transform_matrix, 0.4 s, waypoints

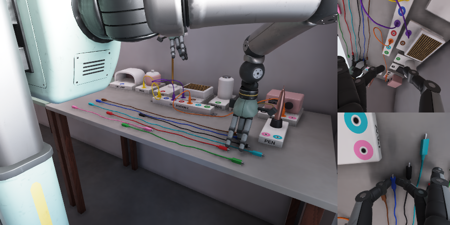R 458 -377 799, -3 1 -100, -100 0 3, 7, tips 0 -14 144, 23 89 140, 0 10 146, -23 85 142. L 663 -21 1027, -1 -40 -92, 95 28 -13, 41, tips 0 30 145, 23 -102 129, 0 -28 147, -23 -101 131. Base. Camera -255 -529 1180, 77 50 -39, 54 -84 -1
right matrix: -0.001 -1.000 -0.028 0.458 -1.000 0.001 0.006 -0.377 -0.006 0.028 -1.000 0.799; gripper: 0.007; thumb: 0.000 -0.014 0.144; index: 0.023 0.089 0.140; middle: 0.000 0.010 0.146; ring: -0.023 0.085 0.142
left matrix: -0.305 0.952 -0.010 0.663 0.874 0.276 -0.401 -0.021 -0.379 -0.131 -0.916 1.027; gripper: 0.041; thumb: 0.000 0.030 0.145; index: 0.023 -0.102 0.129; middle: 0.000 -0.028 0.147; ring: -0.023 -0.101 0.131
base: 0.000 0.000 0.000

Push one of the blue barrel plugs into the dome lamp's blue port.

right matrix: 0.039 -0.999 -0.015 0.467 -0.997 -0.040 0.066 -0.348 -0.067 0.013 -0.998 0.848; gripper: 0.000; thumb: 0.000 -0.007 0.142; middle: 0.000 -0.001 0.141; ring: -0.023 0.087 0.141
left matrix: 0.175 0.982 0.075 0.657 0.899 -0.128 -0.419 0.042 -0.401 0.141 -0.905 1.041; gripper: 0.040; thumb: 0.000 0.031 0.145; index: 0.023 -0.103 0.129; middle: 0.000 -0.028 0.146; ring: -0.023 -0.103 0.129
